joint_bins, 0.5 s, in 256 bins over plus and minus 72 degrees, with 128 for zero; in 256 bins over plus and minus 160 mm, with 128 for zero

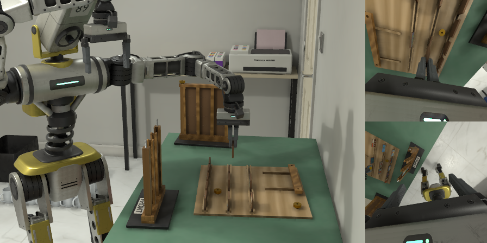R joints 143 6 -100 77 -38 99 -109, 340 31 489, 0 0 -100, 0 -100 0, 110. L joints 78 85 -83 98 -92 86 -28, 379 473 168, 0 1 -100, -66 -75 0, 5. Torso joints 470. Base. Camera 1604 -609 762, -78 55 -30, 58 81 -1

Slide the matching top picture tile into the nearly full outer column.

128 128 128 128 128 128 128 255 138 115 140 149 133 149 162 13 128 128 128 128
